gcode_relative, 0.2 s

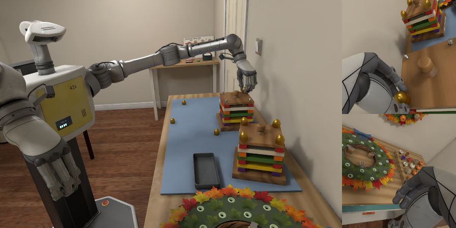R 545 -340 260, 0 0 -100, 98 -17 0, 30, tips 15 28 134, 25 73 135, 7 74 135, -11 74 132. L 732 577 172, 1 0 -100, -77 64 -1, 20, tips 15 -31 135, 25 -68 136, 7 -67 136, -12 -62 132. Base. Camera 928 -536 558, -45 79 -42, 88 47 -8

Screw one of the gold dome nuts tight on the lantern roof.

T1 G91 G1 X-0.3 Y-0.2 Z0.1 A0.0 B0.0 C0.0 S30.0
T2 G91 G1 X0.0 Y0.0 Z0.0 A-0.1 B-0.1 C-0.9 S20.4
T2 M100 (thumb) -0.1 2.9 0.1
T2 M100 (index) 0.2 -1.6 0.1
T2 M100 (middle) 0.0 -1.0 0.0
T2 M100 (ring) 0.0 -1.6 0.0
